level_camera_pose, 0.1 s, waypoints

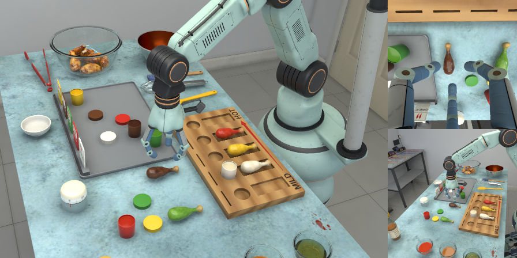R -18 773 914, 2 100 0, -11 1 -99, 50, tips 0 -33 146, 28 17 147, -28 16 147. Base. Camera 871, 4 61 79, 100 -7 0
R495693479502600500489501401050t500500500i500500500m500500500 B500500500

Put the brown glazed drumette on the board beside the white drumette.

R488698479500600500489500401050i501501500 B501500500
